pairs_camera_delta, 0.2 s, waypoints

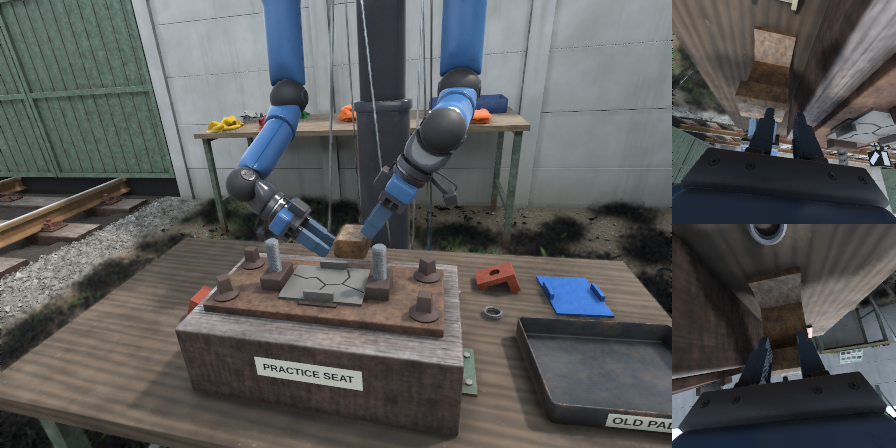R -21 47 826, 80 59 4, 25 -40 88, 37. L 69 5 738, -49 73 48, -26 41 -88, 28. Base. Camera 486, -7 -91 -40

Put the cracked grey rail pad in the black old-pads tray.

R: position x=-1 y=+0 z=+0 rotation rx=+0.1 ry=+0.0 rz=+0.0 | L: position x=-35 y=+0 z=-48 rotation rx=-5.4 ry=+8.3 rz=-18.9 | base forward=+0 left=+0 turn_left=+0.0
